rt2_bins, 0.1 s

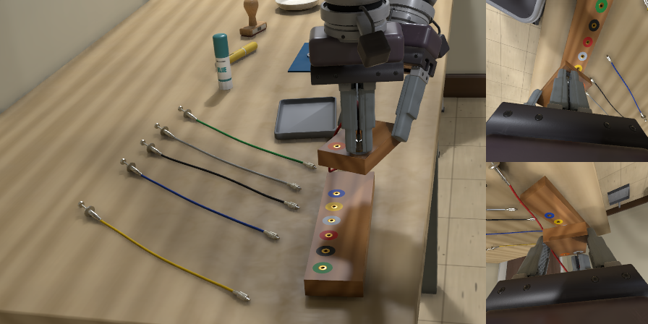R 447 -159 102, 11 61 -79, -99 17 -1, 59. L 442 -88 119, 1 -1 -100, 95 32 1, 6. Camera 189 667 489, 42 -79 -44, -90 -42 -10

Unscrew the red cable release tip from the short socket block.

0 128 128 128 128 128 128 130 127 128 128 128 128 169 255
